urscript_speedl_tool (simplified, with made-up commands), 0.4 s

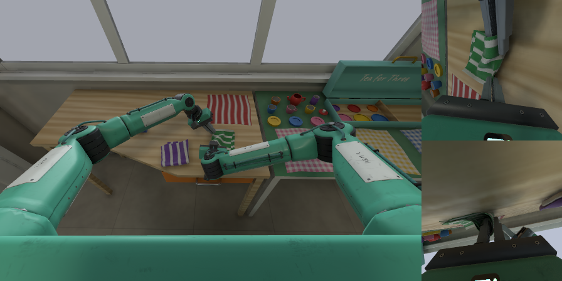R 10 628 467, 1 52 85, -100 -6 5, 10. L 8 627 546, 57 82 -4, -82 57 0, 4. Base. Head 0 52. Camera 1395, 0 79 61, 100 0 0

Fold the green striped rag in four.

right: speedl(in_tool([0.003, -0.004, -0.005, 0.00, 0.00, 0.00]), a=5)
right: rq_move(221)
left: speedl(in_tool([0.000, 0.000, 0.000, 0.00, 0.00, 0.00]), a=5)
left: rq_move(255)
set_base([0.000, 0.000, 0.000])
set_head([0.00, 0.00])
